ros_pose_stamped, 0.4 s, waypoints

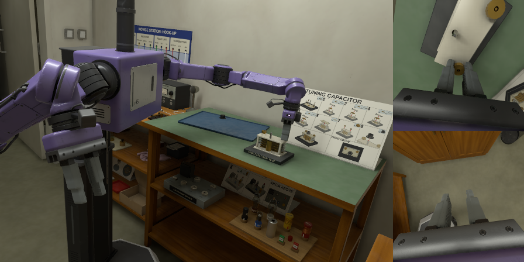R 303 -551 200, 39 -14 -91, -33 -95 1, 31. L 642 325 99, -1 0 -100, 9 100 0, 20. Base. Camera 622 -971 511, -27 91 -32, 95 31 9
right_pose: {position: {x: 0.3029, y: -0.5513, z: 0.2002}, orientation: {x: 0.963, y: -0.161, z: 0.211, w: 0.039}}
right_gripper: {position: 0.0306}
left_pose: {position: {x: 0.6416, y: 0.3253, z: 0.0988}, orientation: {x: -0.046, y: -0.999, z: 0.000, w: 0.004}}
left_gripper: {position: 0.0198}
base: {forward: 0.0000, left: 0.0000, turn_left: 0.000}

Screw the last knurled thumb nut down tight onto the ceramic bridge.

right_pose: {position: {x: 0.3027, y: -0.5513, z: 0.2002}, orientation: {x: 0.963, y: -0.161, z: 0.211, w: 0.039}}
left_pose: {position: {x: 0.6415, y: 0.3252, z: 0.0986}, orientation: {x: -0.332, y: -0.943, z: -0.001, w: 0.004}}
left_gripper: {position: 0.0000}
base: {forward: 0.0001, left: 0.0000, turn_left: 0.000}
